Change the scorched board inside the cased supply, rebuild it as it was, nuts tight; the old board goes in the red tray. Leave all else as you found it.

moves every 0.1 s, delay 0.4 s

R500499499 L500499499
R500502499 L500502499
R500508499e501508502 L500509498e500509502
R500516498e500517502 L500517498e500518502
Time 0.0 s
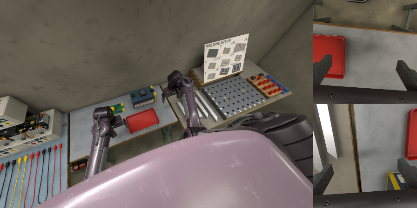C558 R526672365500600500408500461110e543620281 L440672308500600500408500461110e445625218

R500522498e501521502 L500523499e500522502
R499524499e503520502 L499524500e501521502
R500522499e502520502 L500522499e501520502
R500520499e501520502 L500520498e500520501
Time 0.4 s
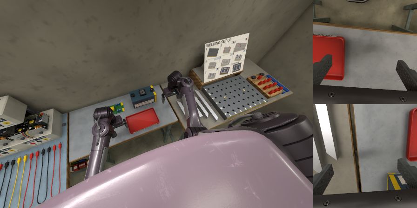C558 R526673365500600500408500461110e543619281 L440673308500600500408500461110e445623218

R500518499e500520502 L500519498e500520502
R500514499e497519502 L500515499e500520503
Re496513502 Le499514503
L499500499
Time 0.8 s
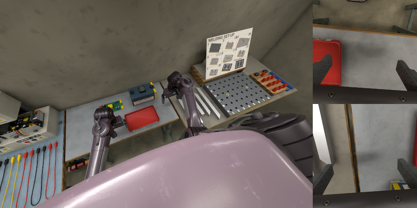C558 R526674365500600500408500461110e544619280 L440674308500600500408500461110e445623218

hold
hold
hold
hold
